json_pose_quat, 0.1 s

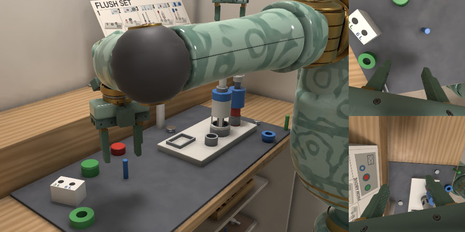R 560 -147 299, -1 0 -100, -88 -47 1, 68. L 329 437 116, -1 0 -100, -25 -97 1, 57. Base. Camera -264 810 483, 70 -61 -38, -66 -75 1
{"right": {"position": [0.560, -0.147, 0.299], "rotation": [0.002, 0.857, -0.516, -0.002], "gripper": 0.068}, "left": {"position": [0.329, 0.437, 0.116], "rotation": [0.003, 0.992, -0.128, -0.003], "gripper": 0.057}, "base": [0.000, 0.000, 0.000]}

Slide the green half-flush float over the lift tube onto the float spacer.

{"right": {"position": [0.560, -0.148, 0.299]}, "left": {"position": [0.320, 0.487, 0.095], "rotation": [0.001, 0.992, -0.129, -0.001]}}
